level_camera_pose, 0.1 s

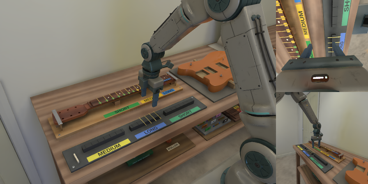R 62 577 740, 0 100 1, 54 1 -84, 69. Base. Camera 650, 2 59 81, 100 -3 0
R515644435500600501554501416069 B500500500

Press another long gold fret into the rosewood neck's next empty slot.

R511648422500600501555501416069
